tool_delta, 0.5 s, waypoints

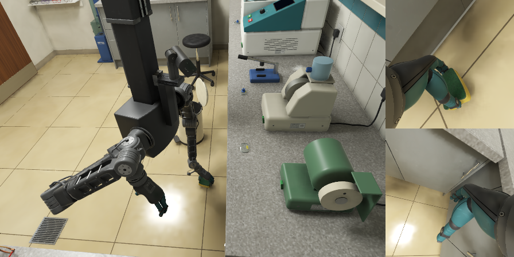R -227 811 545, -31 94 13, 85 34 -39, 96, tips 15 -12 123, 21 106 124, 4 106 125, -13 107 122. L -34 1619 1233, -1 99 12, -91 -6 40, 80, tips 16 2 124, 21 -93 125, 4 -92 125, -13 -88 121. Base. Camera 1663, -5 65 76, 100 8 0

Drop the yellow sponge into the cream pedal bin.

R500500500500500500500t500500500i500500500r500500500 L480502451500500500485t499495500i500503500m500501500r500502500 B500500500
